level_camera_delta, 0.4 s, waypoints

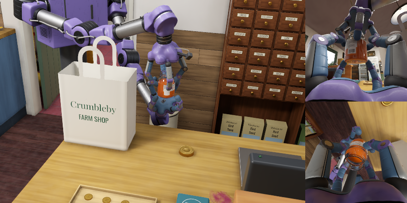R 79 507 1232, 11 98 16, -98 13 -15, 63, tips 0 -40 178, 42 0 179, 0 42 179, -41 0 178. L 79 546 1237, 4 -81 -58, -76 -40 51, 106, tips 0 63 179, 63 0 179, 0 -63 179, -63 0 179. Camera 732, 2 44 90, 100 -4 0

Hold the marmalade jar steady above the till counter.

R500499500500500500485t500530484i457500475m501456475r541500478 L499499500500500500478t500488500i488500500m500512500r512500500
